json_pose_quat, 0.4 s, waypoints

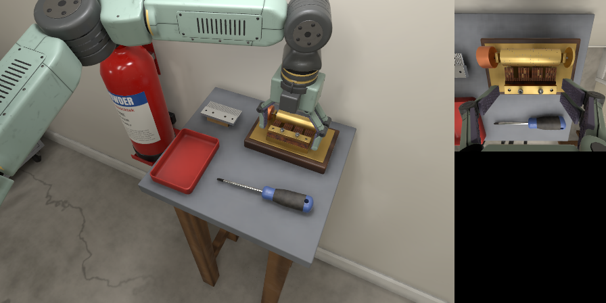R 555 -476 65, 0 0 -100, -39 -92 0, 107. Base. Camera 116 -397 547, 62 8 -78, 7 -100 -5
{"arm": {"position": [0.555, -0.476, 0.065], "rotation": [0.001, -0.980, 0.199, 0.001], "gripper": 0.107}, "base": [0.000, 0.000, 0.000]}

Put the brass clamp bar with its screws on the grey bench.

{"arm": {"gripper": 0.053}}
